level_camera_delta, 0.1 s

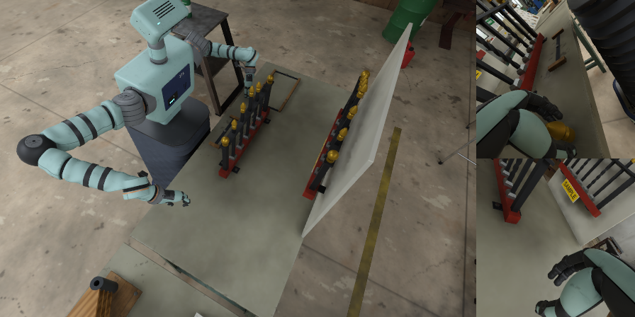R -192 873 363, 1 100 0, 99 -1 11, 32, tips 12 17 105, 20 62 105, 5 62 105. L 85 991 1089, 0 100 1, -2 -1 100, 37, tips 13 -15 104, 20 -64 105, 5 -64 105. Base. Camera 1015, 3 84 54, 100 -4 0

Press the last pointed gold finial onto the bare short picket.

R500500500500500500499t500500500i500500500 L500500500500500500491t500496500i500505500m500505500 B500500500
